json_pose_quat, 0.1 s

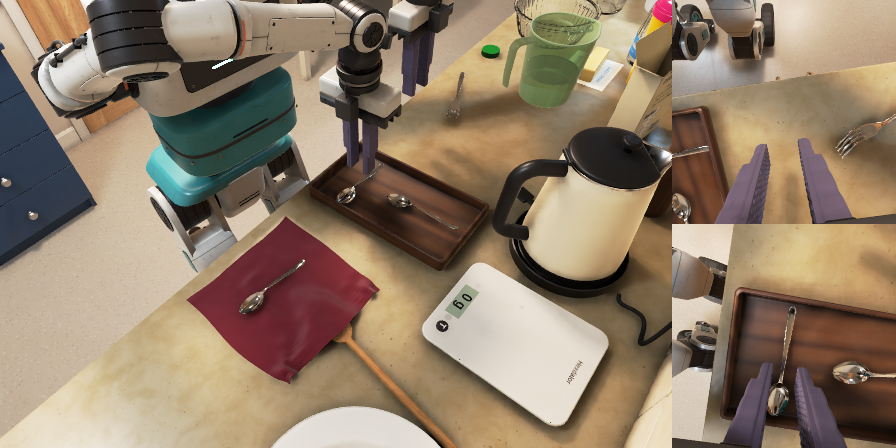R 358 89 66, 1 0 -100, 98 19 1, 24. L 314 273 122, 0 0 -100, -13 99 0, 30. Base. Camera 836 -350 672, -51 39 -77, 66 75 -5
{"right": {"position": [0.358, 0.089, 0.066], "rotation": [0.002, 0.635, 0.772, 0.002], "gripper": 0.024}, "left": {"position": [0.314, 0.273, 0.122], "rotation": [0.000, 0.066, -0.998, -0.001], "gripper": 0.030}, "base": [0.000, 0.000, 0.000]}

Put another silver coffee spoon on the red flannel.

{"right": {"position": [0.358, 0.089, 0.063], "rotation": [0.001, 0.635, 0.772, 0.003]}}
